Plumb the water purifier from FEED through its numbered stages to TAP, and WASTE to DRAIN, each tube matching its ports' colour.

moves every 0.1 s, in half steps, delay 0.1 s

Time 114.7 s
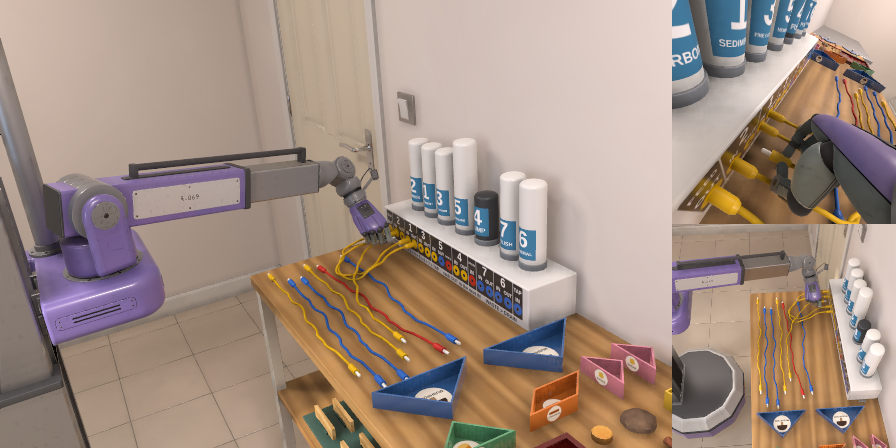C521 R514682652520595523542513410000t518536606i519556603m507532570r492529565l483531557e470627648

R519498505
R515498506
R511498504
R509498504
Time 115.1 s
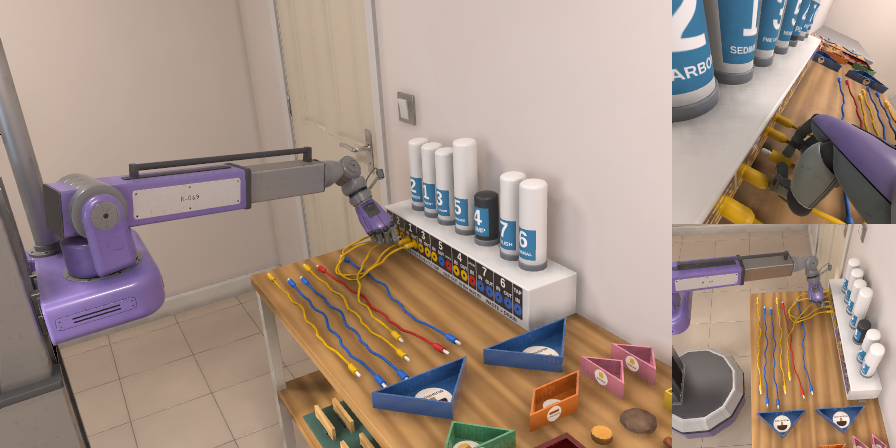C521 R518682653521595523541513410000t518536606i519556603m507532570r492529565l483531557e474627649

R510498502
R506498500
hold
hold
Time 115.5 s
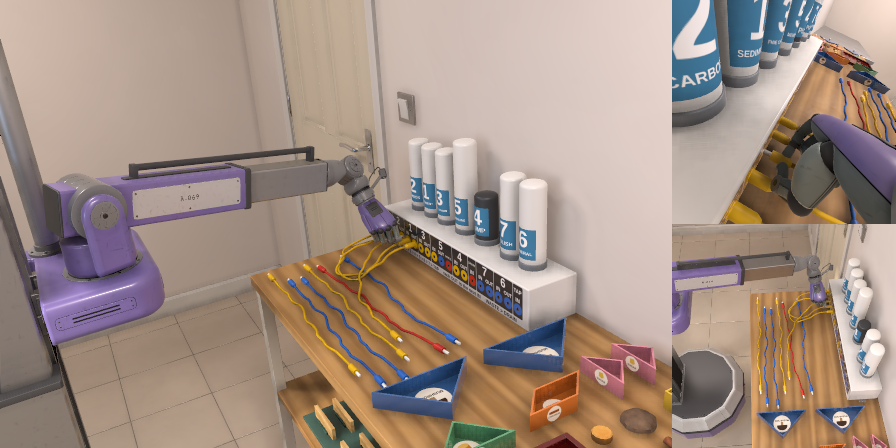C521 R519682654521595523541513410000t518536605i519556603m507532570r492529565l483531557e475627650

R506498502
R509498504
R511498504503502499500
R513498505503504499500
R511500504500504500500
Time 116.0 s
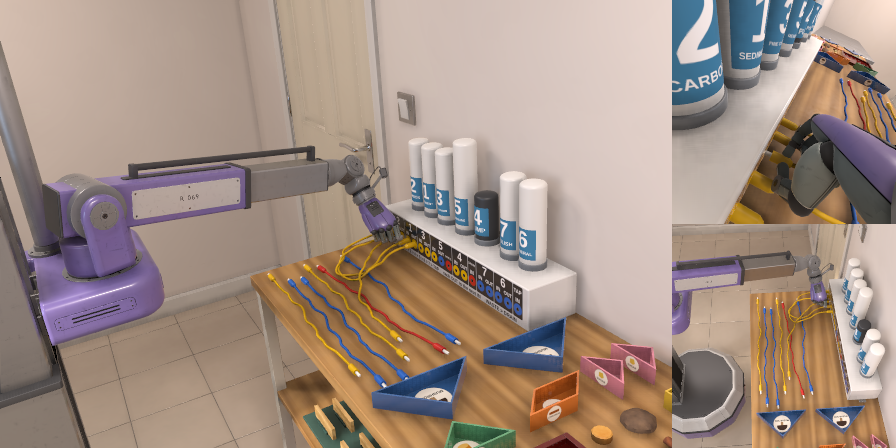C521 R520682654522595524540513410000t517536605i519557603m507532570r492529565l483531557e476627650

R507500503
hold
hold
Rt503516489i503486490
Rt501500500i500499500r500500499
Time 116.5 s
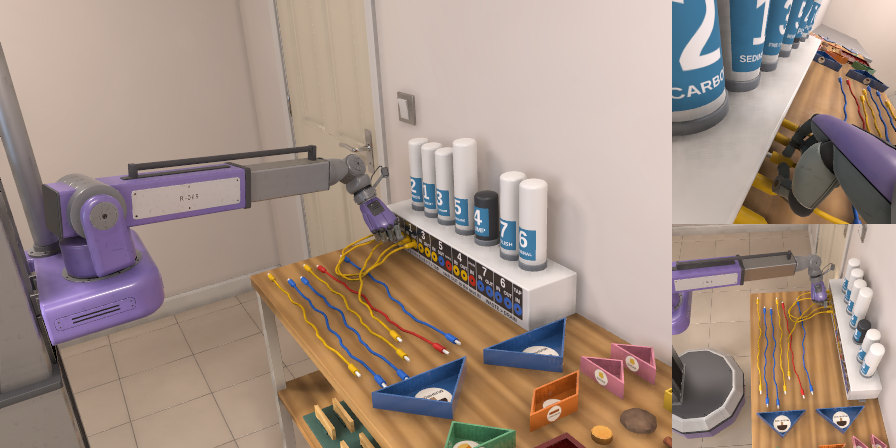C521 R520681654522595523539513409000t516537605i519557603m507532570r492529565l483531557e477627651

Rt500499500i500501500r500500499
Rr499500500
Rt501499499i500500499r499500500
Rt501498499i500501500r500500499
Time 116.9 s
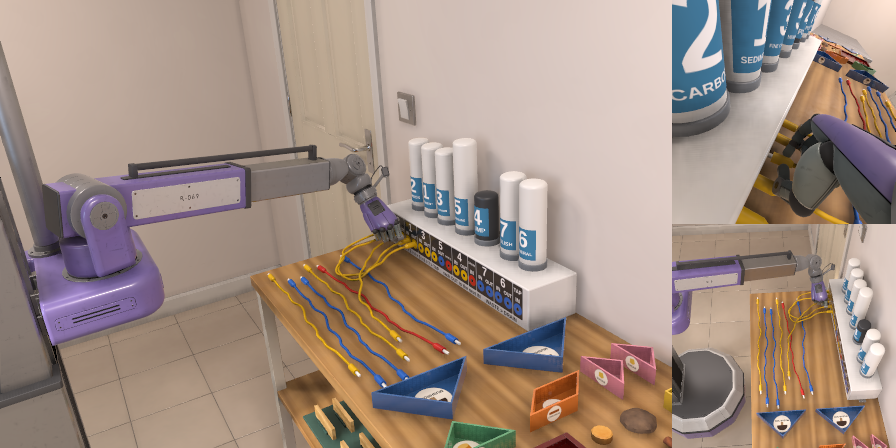C521 R521681654522595523539513409000t515535606i519559604m507532570r492529565l483531557e477627651

Rt501494501i499504501m500500501r500500501l500500501
Rt503492501i499507502m500500503r500500503l500500502
Rt504492501i499508502m500502511l500500508
Rt505493500i499508502m500501507r499502509l500500506
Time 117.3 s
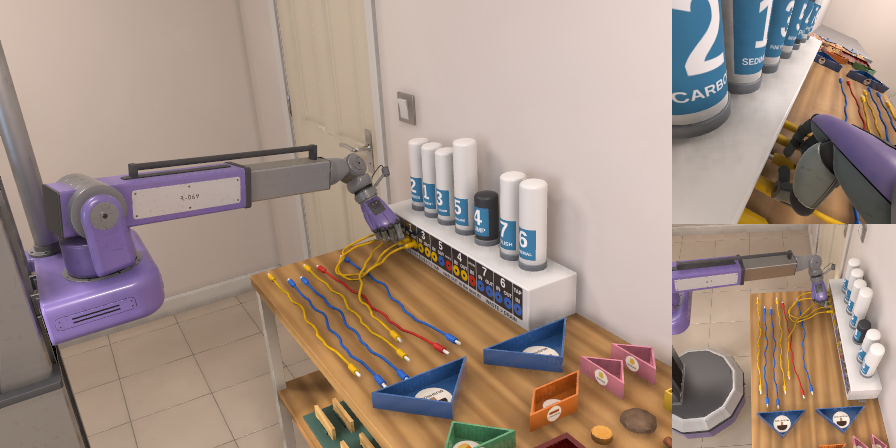C521 R521681654522595523539513409002t515531604i518563604m507533574r492529568l483531559e477626651

Rt505495500m500503511l500501509
Rt504496500m500502507r499502506l500501505
R495506496497498507500i499505502m500502507r500501503l499501504
R482506491493494519500t501499501r500501502l500501502
